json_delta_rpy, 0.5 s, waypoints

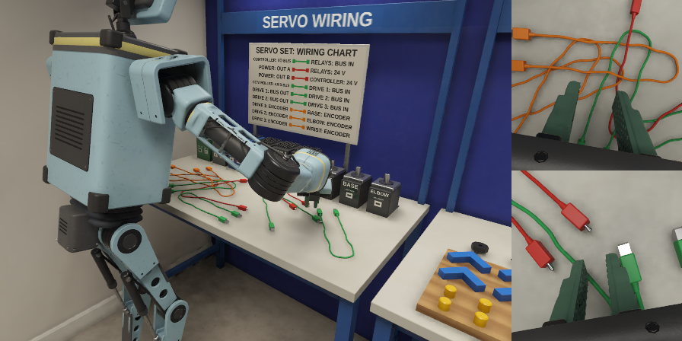R 450 -434 38, 41 28 -87, 57 -82 0, 20. L 393 66 194, 27 -14 -95, -47 -88 0, 34. Base. Camera -543 -988 566, 73 60 -34, 64 -77 2

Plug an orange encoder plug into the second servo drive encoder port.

{"right": {"position": {"x": -5.7, "y": -3.9, "z": 47.6}, "rotation": {"roll": 0.0, "pitch": 0.1, "yaw": 0.0}}, "left": {"position": {"x": -0.2, "y": -0.3, "z": 0.0}}, "base": {"forward": -0.2, "left": -0.1, "turn_left": 0.0}}
